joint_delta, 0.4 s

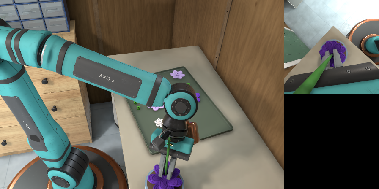R joints 37 -16 121 -25 79 -76, 335 -324 122, -29 -31 -91, -71 70 -1, 13. Camera 129 -660 785, 28 68 -67, 93 -38 -1

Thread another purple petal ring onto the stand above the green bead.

R500502505499496503499
